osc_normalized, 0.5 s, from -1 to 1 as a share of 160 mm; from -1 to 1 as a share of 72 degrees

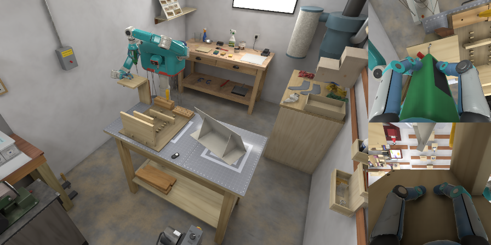R 444 -36 1233, 2 100 2, -71 0 70, 22, tips 0 -17 123, 18 0 123, 0 18 122, -18 0 123. L 381 -14 1418, -2 1 -100, -48 88 2, 35, tips 0 23 121, 24 0 121, 0 -26 122, -24 0 121. Base. Camera 1670 1226 2123, -67 -39 -63, -50 86 0

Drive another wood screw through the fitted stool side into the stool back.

[0.000, 0.000, 0.000, 0.000, 0.000, 0.000, 0.89, 0.000, -0.006, 0.005, 0.010, 0.000, 0.013, 0.006, 0.006, 0.009, -0.006, 0.000, 0.012, 0.002, 0.005, -0.010, -0.002, -0.003, 0.001, 0.68, 0.000, 0.000, 0.000, -0.001, 0.013, 0.008, 0.000, 0.000, 0.010, 0.000, 0.000, 0.000, 0.000, 0.000, 0.000]
